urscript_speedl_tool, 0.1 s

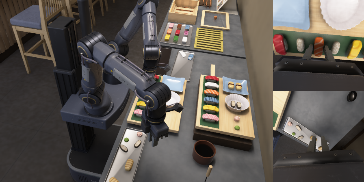R 75 722 563, 1 100 0, 43 0 -90, 16. L 84 836 1002, 0 100 0, -25 0 -97, 37. Base. Camera 1753, 1 65 76, 100 -2 0

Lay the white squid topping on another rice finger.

speedl(in_tool([0.000, 0.000, 0.000, 0.00, 0.00, 0.00]), a=5) # right
rq_move(219) # right
speedl(in_tool([0.004, -0.022, -0.062, 0.00, -0.01, 0.09]), a=5) # left
rq_move(170) # left
set_base([0.000, 0.000, 0.00])
